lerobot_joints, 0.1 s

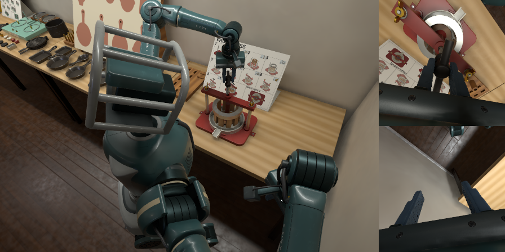R joints 156 71 -117 122 -53 109 -127, 288 -299 357, 1 1 -100, 0 100 1, 69. L joints -26 135 35 108 -52 80 -72, 407 273 293, 0 1 -100, -94 34 1, 25. Torso joints 373. Base. Camera 78 -414 896, 12 63 -77, 96 -28 -8
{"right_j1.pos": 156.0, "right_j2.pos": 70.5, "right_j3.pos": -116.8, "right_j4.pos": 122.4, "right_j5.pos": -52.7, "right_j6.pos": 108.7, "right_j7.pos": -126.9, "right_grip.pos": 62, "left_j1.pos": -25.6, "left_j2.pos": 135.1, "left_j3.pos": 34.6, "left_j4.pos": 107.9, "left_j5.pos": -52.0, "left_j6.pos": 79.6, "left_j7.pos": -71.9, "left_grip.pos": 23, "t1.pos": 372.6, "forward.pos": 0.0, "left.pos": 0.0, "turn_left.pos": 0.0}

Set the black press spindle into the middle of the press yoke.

{"right_j1.pos": 156.1, "right_j2.pos": 70.5, "right_j3.pos": -116.7, "right_j4.pos": 122.3, "right_j5.pos": -52.5, "right_j6.pos": 108.8, "right_j7.pos": -126.8, "right_grip.pos": 62, "left_j1.pos": -26.6, "left_j2.pos": 135.1, "left_j3.pos": 35.3, "left_j4.pos": 107.7, "left_j5.pos": -52.4, "left_j6.pos": 79.4, "left_j7.pos": -71.5, "left_grip.pos": 0, "t1.pos": 371.4, "forward.pos": 0.1, "left.pos": 0.0, "turn_left.pos": 0.0}
